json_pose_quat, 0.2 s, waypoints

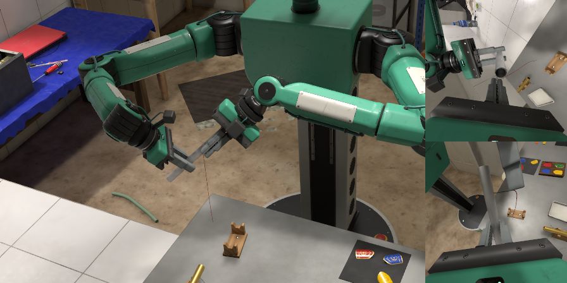R 564 -123 227, -40 52 -76, 83 55 -7, 17. L 576 -57 293, 49 -61 -62, -9 67 -73, 2. Camera 1620 599 1210, -69 -42 -59, -45 89 -11
{"right": {"position": [0.564, -0.123, 0.227], "rotation": [0.320, -0.455, -0.819, -0.137], "gripper": 0.017}, "left": {"position": [0.576, -0.057, 0.293], "rotation": [0.216, -0.140, 0.889, -0.379], "gripper": 0.002}}

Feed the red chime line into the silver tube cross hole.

{"right": {"gripper": 0.000}, "left": {"position": [0.572, -0.059, 0.292], "gripper": 0.005}}
